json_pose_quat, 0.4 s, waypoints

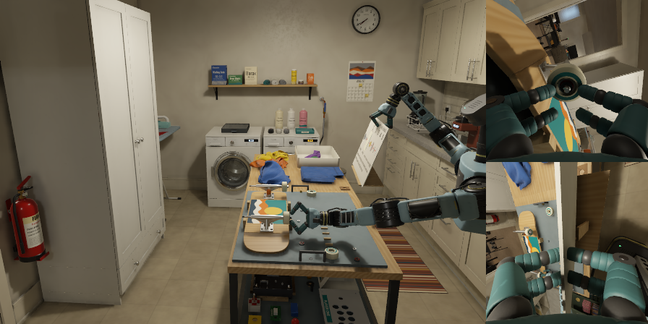R 483 -418 410, 42 13 -90, -86 -27 -44, 0, tips 19 -7 107, 19 5 107, -19 6 107, -19 -7 108. L 736 159 102, 93 38 0, 11 -28 95, 25, tips 19 20 109, 19 -21 109, -19 -20 109, -19 20 109. Base. Camera 237 1502 738, 45 -85 -26, -88 -47 -1
{"right": {"position": [0.483, -0.418, 0.410], "rotation": [0.180, -0.785, 0.578, -0.133], "gripper": 0.000, "thumb": [0.019, -0.007, 0.107], "index": [0.019, 0.005, 0.107], "middle": [-0.019, 0.006, 0.107], "ring": [-0.019, -0.007, 0.108]}, "left": {"position": [0.736, 0.159, 0.102], "rotation": [0.301, 0.478, 0.520, 0.640], "gripper": 0.025, "thumb": [0.019, 0.020, 0.109], "index": [0.019, -0.021, 0.109], "middle": [-0.019, -0.020, 0.109], "ring": [-0.019, 0.020, 0.109]}, "base": [0.000, 0.000, 0.000]}

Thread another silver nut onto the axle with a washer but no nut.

{"right": {"position": [0.483, -0.418, 0.411], "rotation": [0.180, -0.785, 0.577, -0.133], "thumb": [0.019, 0.003, 0.097], "index": [0.019, -0.007, 0.097], "middle": [-0.019, -0.008, 0.096], "ring": [-0.019, 0.009, 0.090]}, "left": {"position": [0.686, 0.165, 0.096], "rotation": [0.286, 0.455, 0.592, 0.600], "gripper": 0.024, "index": [0.019, -0.020, 0.109], "middle": [-0.019, -0.019, 0.109], "ring": [-0.019, 0.019, 0.109]}}
